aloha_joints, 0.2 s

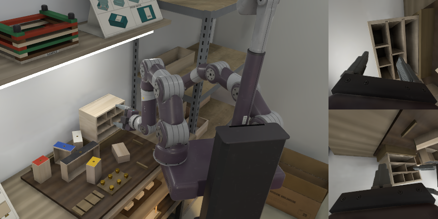R joints -24 54 18 60 -110 -38 73, 569 178 169, 17 71 -69, -97 23 0, 0. L joints 10 24 54 109 22 -85 75, 474 345 197, 83 52 -20, -33 16 -93, 78. Torso joints 769. Base. Camera -866 490 1042, 83 -23 -51, -22 -97 8
[0.172, 0.422, 0.935, 1.903, 0.382, -1.479, 1.304, 0.83, -0.417, 0.945, 0.313, 1.056, -1.916, -0.664, 1.268, 0.00, 0.769, 0.000, 0.000, 0.000]

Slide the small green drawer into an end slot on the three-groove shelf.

[0.234, 0.383, 0.891, 1.965, 0.251, -1.353, 1.181, 0.83, -0.417, 0.944, 0.313, 1.056, -1.916, -0.663, 1.268, 0.00, 0.769, 0.000, 0.000, 0.000]
